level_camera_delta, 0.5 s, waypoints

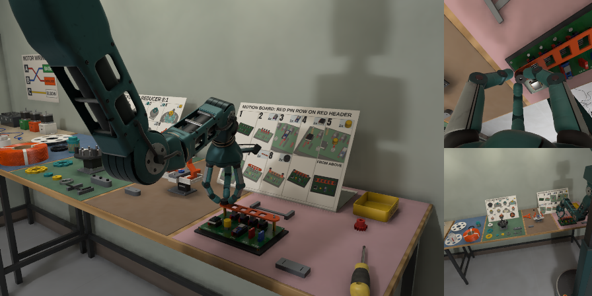R 3 349 878, 0 100 1, -18 1 -98, 23, tips 0 -18 151, 17 10 152, -18 10 152. Base. Camera 414, 0 24 97, 100 2 0

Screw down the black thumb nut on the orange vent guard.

R498500493498387499505t500497501i502501500m499501500 B500500500
